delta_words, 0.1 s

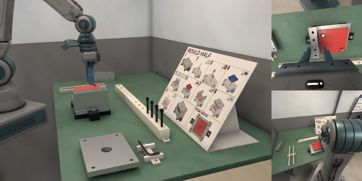R -192 260 1026, 0 100 -1, -31 1 95, 42. Base. Camera 1263, -1 29 96, 100 3 0

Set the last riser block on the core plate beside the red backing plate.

R left 2 up 29 away 43 cw 2 open 1 B500500500
